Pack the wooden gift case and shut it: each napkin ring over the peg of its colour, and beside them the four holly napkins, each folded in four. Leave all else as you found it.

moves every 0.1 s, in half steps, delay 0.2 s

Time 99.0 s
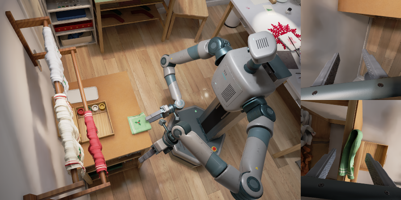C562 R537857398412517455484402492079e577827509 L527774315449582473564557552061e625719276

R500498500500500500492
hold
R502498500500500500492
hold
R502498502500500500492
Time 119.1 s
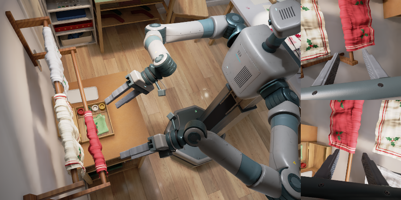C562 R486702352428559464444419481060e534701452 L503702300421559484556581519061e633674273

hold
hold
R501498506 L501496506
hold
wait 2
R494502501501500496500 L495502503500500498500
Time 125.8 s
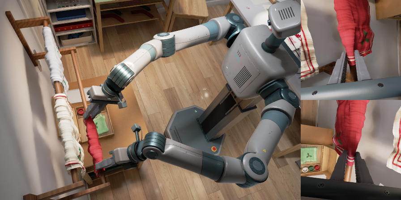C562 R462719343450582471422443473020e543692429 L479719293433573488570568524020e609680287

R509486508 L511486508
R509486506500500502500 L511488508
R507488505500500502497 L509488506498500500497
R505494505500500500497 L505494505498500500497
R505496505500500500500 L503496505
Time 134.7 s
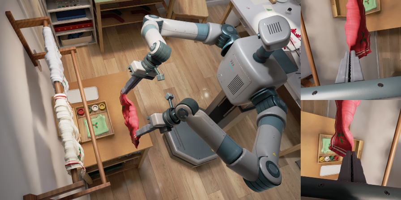C562 R497728380448581471423441474002e531712475 L515728329441581491577559526002e621685284

R504550501e500556498 L504550503e495556503
R502552500e500558498 L504552503e495558503
R502554500e500560498 L502554502e493560503
R502552502e500558498 L502552502e493558503
R502544502e500552498 L502544502e495554503
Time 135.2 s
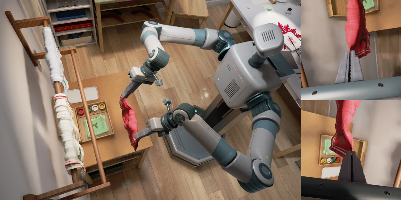C562 R497738379448581471423441474002e531723475 L515738329441581491577559526002e621697284

R502532502e501542496 L502532502e495544503
R502516502 L502516502
hold
L504500503
hold
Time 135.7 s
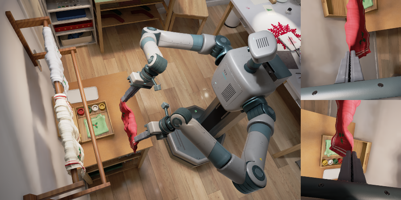C562 R497746379448581471423441474002e531730474 L515746329441581491577559526002e621704284

hold
hold
R501510504 L502510502
R499522506 L499522506
R496546510500500498500 L496546510
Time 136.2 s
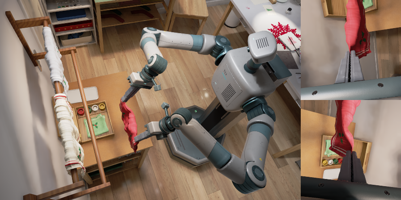C562 R497746380448581471423441474002e531730474 L515746330441581491577559526002e621704284

R494570513 L492568513500500498500
R491594517501498496500 L489592516501500496500
R489610520 L487610518
R486618522501500496500 L487618520501500496500
R488622522501500496500 L488620522e466554509
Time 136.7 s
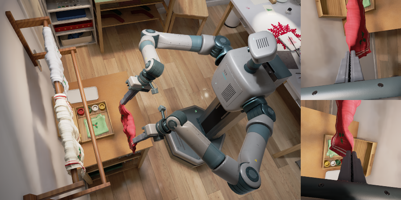C562 R495761382449581471422443474002e530740479 L513761332443582491578557527002e617711284

R488620522503500496500 L488620522501500496500
R490620523 L488620522
R489620520503500496500 L489620520501500496500
R489620520501500496500 L489620520
R489620518501500496500 L489618520503502496500
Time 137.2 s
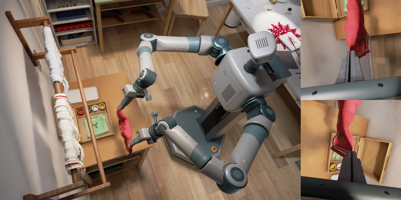C562 R492789387452583473421445473002e531756486 L509789336445583492579555527002e610723285

R491616519e514560525 L491614519e473564516
R493604517500500498500 L494602513
R498594512 L500592510500500498500
R503582509 L505584507
R509576506 L507576505
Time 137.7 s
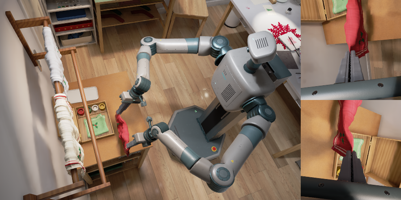C562 R490810390453584473420447473002e534768491 L507810339446584493580553527002e605736288

R513568504 L513568504
R519558507 L519558507
R527550509 L527550509
R533542511 L533542511
R537538512 L537538512e505522497
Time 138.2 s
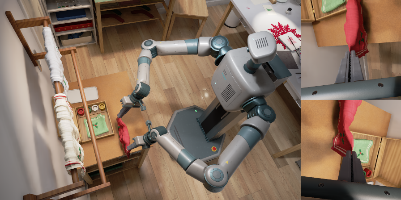C562 R493825391453584473420447473002e536777493 L510825340447584493580553527002e605745288

R538534512 L538534512
R540534513 L538534514
R538534514 L540536515
R538534514 L540534515
R540534515 L540532513
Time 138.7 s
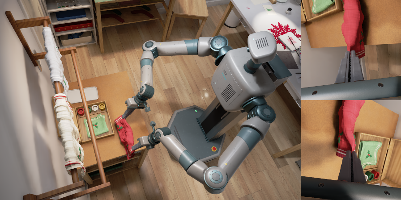C562 R500833393453584473420447473002e539782496 L517833343447584493580553527002e606750287

R540534515 L540532515
R542532515 L540532515
R542530515 L540532513
R542530513 L542532513
R542530513 L542530513e506522499
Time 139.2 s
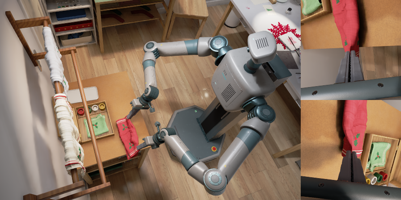C562 R509841397453584473420447472002e542787499 L526841346447584493580553527002e608755286

R542530513 L544530515e506522499
R542530515 L542530515e504520501
R542530515 L542530515
R542530515 L542528515
R542528515 L544528515
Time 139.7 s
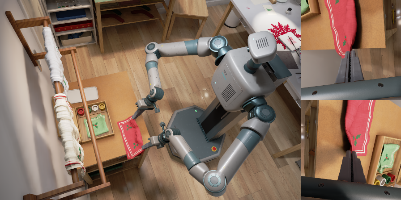C562 R517847399453584473420447473002e545792502 L534847348447584493580553527002e610760285

R542526515 L544524515
R544522515e511514510 L544522515
R544518515 L542518515
R544516515 L544516515
R544514515 L544516515
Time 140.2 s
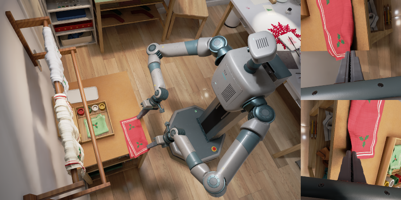C562 R525852402453584473420447473002e548796505 L543852352447584493580553527002e612766284

R544514515 L544514515
R540512515 L540512513
R537510512 L537510512e504514503
R527508509 L527506509e502508502
R519506507 L519506507e500506502
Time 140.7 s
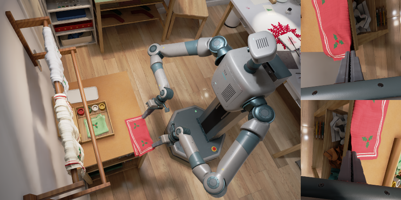C562 R534855405453584473420447473002e551800507 L551855354447584493580553527002e614770284

Le500504502
hold
hold
hold
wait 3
R502500498 L502500498
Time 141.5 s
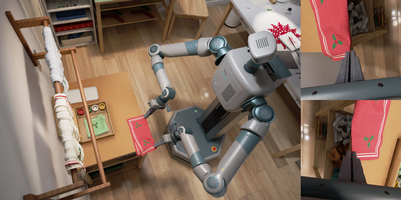C562 R536856406453584473420447473002e551801507 L553856355447584493580553527002e614771284

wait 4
R502498502 L502498502
R501498504 L501498504
R499498508 L501498508
R498498512 L498498512
R498498514 L498498514
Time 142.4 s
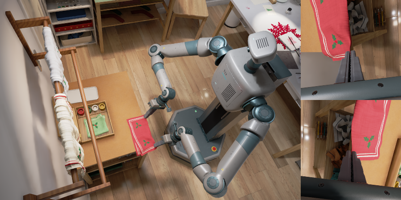C562 R536856406453584473420447473002e551801508 L553856355447584493580553527002e614771285

R500500514 L498498514
R500500512 L498498512
R499498508 L498498510
hold
hold
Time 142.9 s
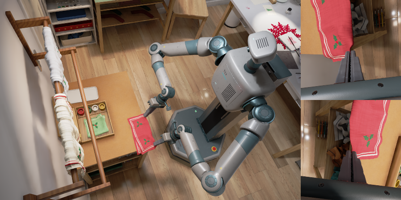C562 R535856409454584473420447472002e552800510 L553856358447584493580553527002e613772286

hold
R502498500500500500528 L502498500500500500528
hold
hold
hold
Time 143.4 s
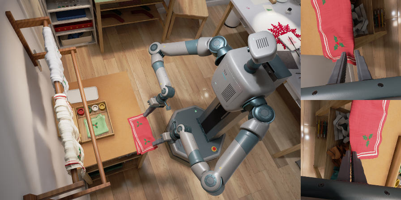C562 R535856409454584473420447472030e552800510 L553856358447585493581553527030e612772287

hold
R504494503 L506494501
R508488503 L510486502
R513478508 L518474503
R519470509500500500503 L524462504500500502503
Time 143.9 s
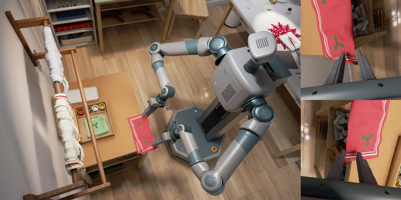C562 R536856409454584473420447472030e552800511 L553856358447585493581553527030e612772286

R520464511 L528456503e501476492
R522462512500500500504 L530454503502498500500
R520466511500500502500 L527458498505494497500
R519472507499498506500 L521462495511490494505
R515480505499498508500 L512472486518484491500
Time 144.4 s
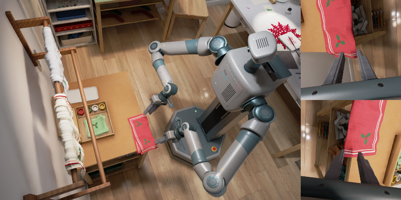C562 R540849411453584473420447472035e551798512 L559847359447585493580552529038e613767284

R514486500498498510505 L506480479524478488500
R512492500498498512500 L498486473529474487500
R512496498498498512500 L496488473531472485505
R511498498498498514500 L496488473533472485500
R511496498498498514505 L496486473533472485500
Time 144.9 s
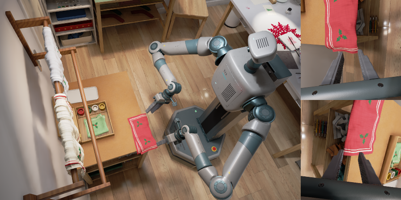C562 R542847411448580471424441472040e552799512 L559843354455589500578539548043e621763278

R511496498498496514500 L496486475533472485500
R512496498498496512500 L496486475533472487504
R511496498498498512500 L496488475533472487500
R511496498498498512505 L496488475531472485503e538488478
R511496498498498514500 L494486475531472485500e534486481
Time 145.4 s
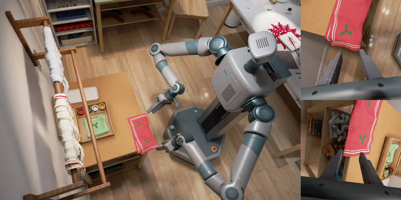C562 R544846411442575469431434471045e554802511 L558841349463592514569517571047e631761272

R510496500498496514500 L494484475531470485500e533490483
R510496500498496514500 L494484475533470485500e535492484
R512496500498498514505 L494486475533472485505
R512498498498498514500e503510492 L494488477533472485500
R512498498498498512500e505508493 L493492479533474485503
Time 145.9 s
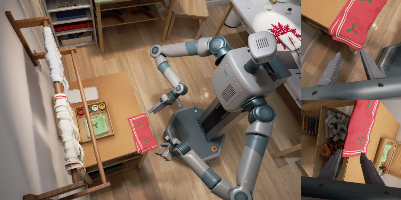C562 R546846410435568466438427471055e556805510 L557838343470591528553492585055e638759268

R510500500498498512503e506508499 L491498482535476486500
R508502499496496512506e512512504 L490506486535478486503
R508506501494496513500e513512508 L489514490537480486500
R506508501494498513503e512512512 L489518494537482484503
R506508501494498511500e514512512 L487522494539484484500
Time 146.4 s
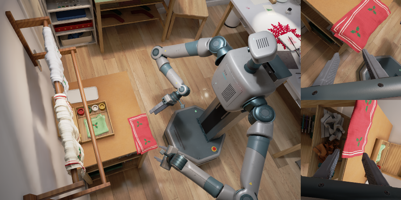C562 R548846410430562463445421472061e557807510 L555839339474585545535465587061e644761266

R506508501494498511503e514512512 L487522496539484486503
R508508501494496511500 L487522496539482486500
R508506501492496511503 L487520496539482486503
R508508501492496511500 L487522496539484486500
R508508503492498511503 L487522496539484486503
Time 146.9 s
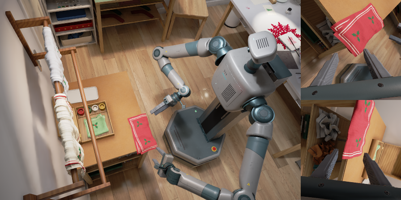C562 R549848410426553459453415475070e561810513 L551844338476571567518436575070e645770268

R506508503494498513500 L487522494539484484500
R508508501494498513503 L485520493539482484503
R508508501494496513500 L485520493539482484500
R506506501494496511503 L485520493539484486503
R508508503494496511500 L487520494539484486500
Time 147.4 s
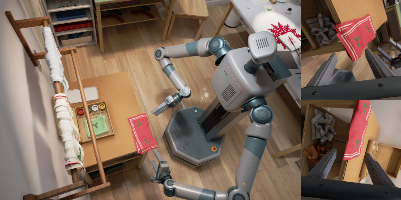C562 R550850410423545456461411478076e564813515 L548849336474554580503417556076e645782272

R508506501494498509500 L487518494537484486500
R506506503494498509500 L489514494528488488500
R504502501 L492508497519492493500
L496504499511494496500
L500502500
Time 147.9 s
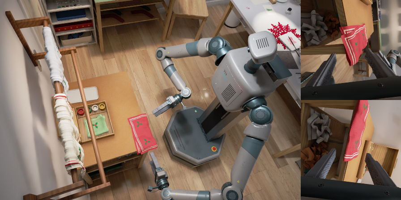C562 R551852410421538452467407480079e567815517 L545853335470535589490406534079e643792278

hold
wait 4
L500496502
hold
hold
hold
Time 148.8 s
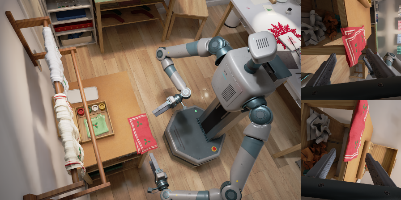C562 R551852410421538452468407480079e567815517 L545853335469535589489406533079e643793278

L501502506502500502500
L500506510506500503503
L499514518512500504500
L498518522515500505500
L497524528519500507500
L498524526519500507500
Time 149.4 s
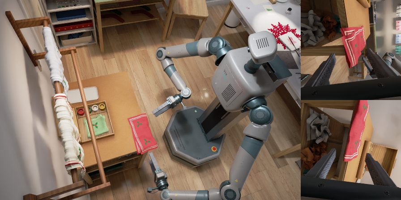C562 R551852410421538452468407480079e567815517 L545854336469531590490405529082e642796281

L498520524517500507500
L499512518512500504500
L500506510
hold
hold
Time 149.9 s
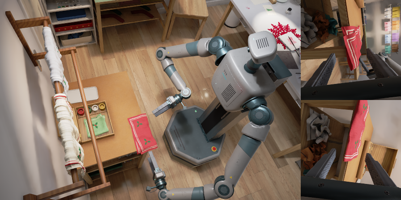C562 R551852410421538452468407480079e567815517 L544859341468518593494402517082e639804287

hold
L499498506
L498498512
L496496522
L493496529
L492494537
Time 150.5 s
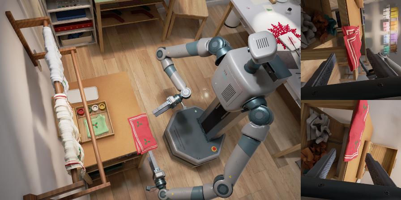C562 R551852410421538452468407480079e567815517 L544859342468518593494402517082e639804287

L490494539
L490494539
L490494537
L493494531
L496496524
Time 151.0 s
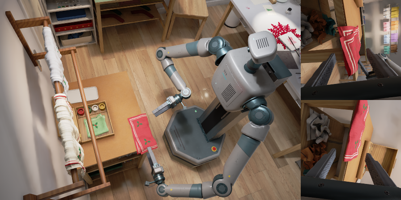C562 R551852410421538452468407480079e567815517 L542858349468518593494402517082e638805289

hold
L501498506500500500492
L502496500
L502496498500500500492
L503496496
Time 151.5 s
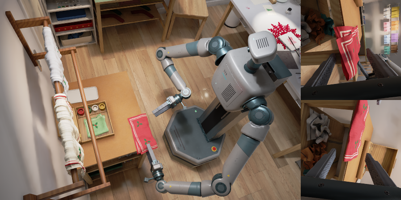C562 R551852410421538452468407480079e567815517 L541858353468518593494402517074e638806289

L503496496500500500492
L503498496
L503498496500500500492
hold
L502498498500500502492
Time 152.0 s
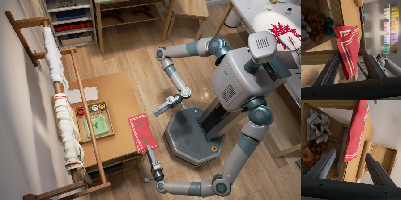C562 R551852410421538452468407480079e567815517 L541858352468518593494402517051e638805289

hold
L502498500500500500492
hold
L502498502500500500492
hold
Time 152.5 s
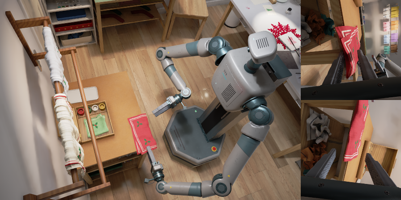C562 R551852410421538452468407480079e567815517 L541858351468518593494402517035e638805289

L502498502500500500492
hold
L502498500500500500492
hold
L500498500500500500495
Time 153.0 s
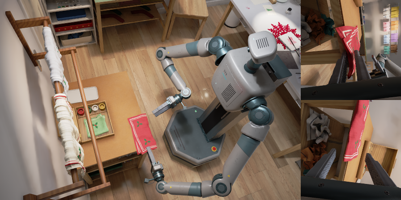C562 R551852410421538452468407480079e567815517 L541858351468518593494402517012e638805289

hold
hold
hold
L502494502498500500496
L501490504494500499500
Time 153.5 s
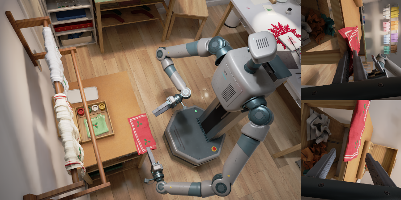C562 R551852410421538452468407480079e567815517 L541858351468518593494402517010e638805289

L501480504488500496500
L501472506483500495500
L499466506475500492500
L501462508471500491500e493428456
L498458510469500491500
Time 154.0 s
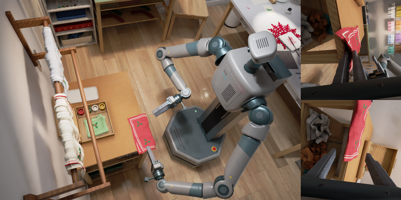C562 R551852410421538452468407480079e567815517 L541854352469527591491404526010e639800284

L498458512469500489500
L497460516467502489500
L495464517465500488500
L495464519465500488500
L494466521465500488500
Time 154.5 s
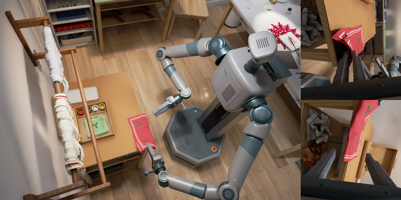C562 R551852410421538452468407480079e567814517 L540846355472549582484413547010e635782276

L496466522465500488500
L494468525465500488500
L493470527465500488500
L491472529465500488500
L491474529465502488500
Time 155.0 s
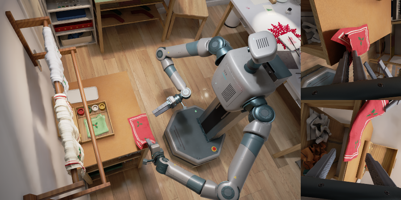C562 R551852410421538452468407480079e567814517 L538840359477570567477429566010e624763276

L491476531465500488500
Re498500500 L491478531465500488500e420410554
L492478533465500488500e421414560
L490480535465500488500
L490484535465500488500
